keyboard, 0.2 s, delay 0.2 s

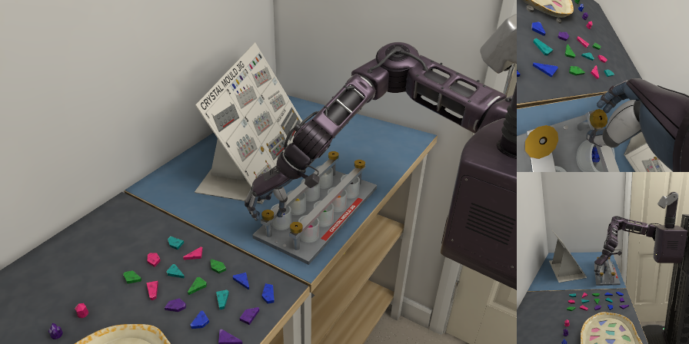R -18 682 825, 0 100 0, -100 0 -2, 37, tips 12 15 105, 20 64 105, 5 65 105, -8 34 54, -19 34 48. Base. Camera 759, -3 57 82, 100 6 0

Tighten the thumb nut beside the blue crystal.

> d6 r40 s2 z7
